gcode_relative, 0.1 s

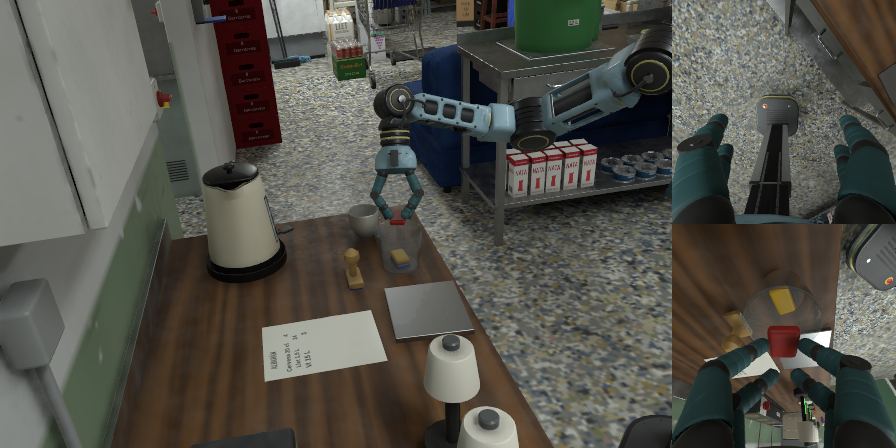R 336 -625 132, 38 22 -90, -50 86 0, 28, tips 19 -22 131, 19 22 131, -19 15 129, -19 -13 129. L 407 -67 321, 0 0 -100, 0 -100 0, 112, tips 19 66 131, 19 -66 131, -19 -66 131, -19 66 131. Camera 1254 -21 690, -68 -57 -46, -60 80 -10

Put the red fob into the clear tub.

T1 G91 G1 X-0.6 Y-0.3 Z-7.8 A0.0 B0.0 C0.0 S12.8
